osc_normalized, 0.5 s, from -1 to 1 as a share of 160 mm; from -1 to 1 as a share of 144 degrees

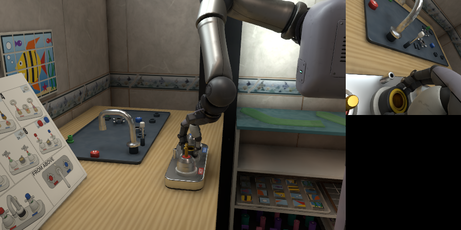R 383 6 56, 0 0 -100, 68 -74 0, 36, tips 13 15 105, 20 64 105, 5 64 105, -9 36 47. Base. Camera 291 809 396, 17 -94 -29, -98 -18 1

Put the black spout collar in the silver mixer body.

[0.000, 0.001, -0.002, 0.000, 0.000, 0.000, -0.18, -0.006, -0.166, 0.030, 0.008, 0.114, 0.013, 0.001, 0.100, 0.021, -0.003, 0.000, 0.007, 0.000, 0.000, 0.000]
